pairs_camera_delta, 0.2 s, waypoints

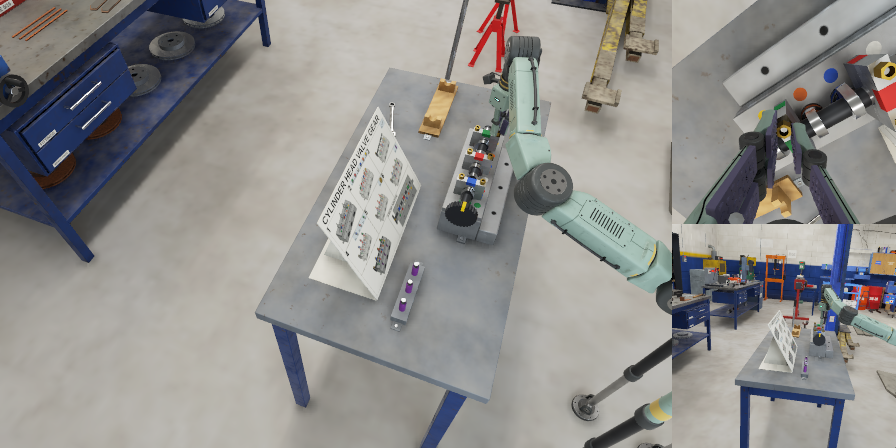R 458 -271 1353, 3 60 80, -82 47 -33, 13. Base. Camera 1107, -3 -60 -80

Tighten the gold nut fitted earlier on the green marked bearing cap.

position x=+0 y=+0 z=+0 rotation rx=-0.1 ry=+0.2 rz=+0.5 grip=+10 | base forward=+0 left=+0 turn_left=+0.0
